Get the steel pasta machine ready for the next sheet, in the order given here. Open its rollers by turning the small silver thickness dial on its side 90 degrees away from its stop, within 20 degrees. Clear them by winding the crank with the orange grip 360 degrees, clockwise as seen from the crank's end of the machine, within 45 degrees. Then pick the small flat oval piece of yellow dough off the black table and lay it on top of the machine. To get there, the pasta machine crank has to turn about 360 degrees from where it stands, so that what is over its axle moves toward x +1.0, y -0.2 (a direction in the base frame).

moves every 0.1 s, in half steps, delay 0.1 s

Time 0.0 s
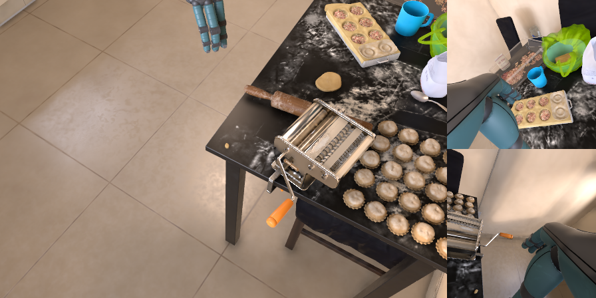C557 R491628405503600501538500407096t515488623i521606624m504606625r487607622e395580395 L583650471500600498425498433096t515512623i521394624m504394625r487393622e547585543

hold
B500498495
B500491482
B500482465
B500474448
B501468436
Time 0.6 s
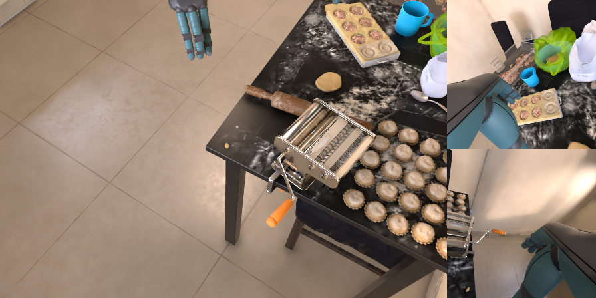C557 R485629400503600501533500406096t515488623i521606624m504606625r487607622e388580394 L579650463500600498422498437096t515512623i521394624m504394625r487393622e547585536

B503466430
B505466431
B506469437
B506474447
B505482462
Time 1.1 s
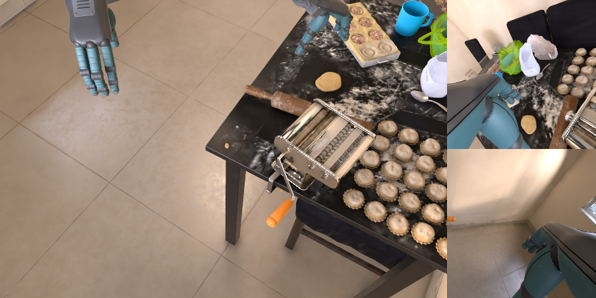C557 R448628378503600500511500401096t515488623i521606624m504606625r487607622e353581395 L554650416499600498410498457096t515512623i521394624m504394625r487393622e540585495

B503491480
hold
hold
hold
hold
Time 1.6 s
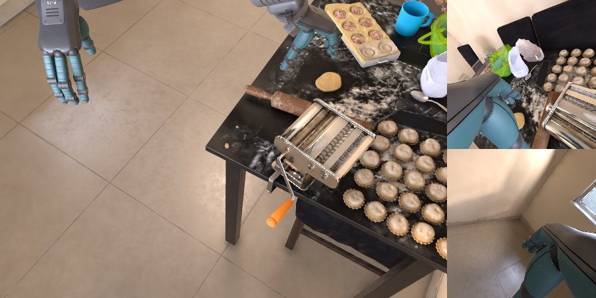C557 R437628373503600500503500400096t515488623i521606624m504606625r487607622e343580396 L546650404499600498407498463096t515512623i521394624m504394625r487393622e537585483

hold
hold
hold
Rt500508501i500493501m500492500r500492500 L507506501496502504500t500492501i500507501m500508500r500508500
Rt500512501i500488501m500488500r500488500 L516512503492504509500t500489501i500512501m500512500r500512500
